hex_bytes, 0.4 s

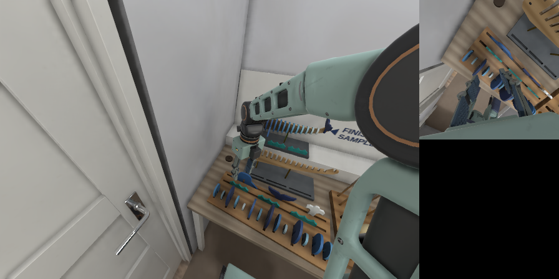R 135 495 377, 1 100 -1, 89 0 45, 58. Base. Camera 698, 0 64 76, 100 0 0

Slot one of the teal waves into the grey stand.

81795394E7FC80F46ABED800800800
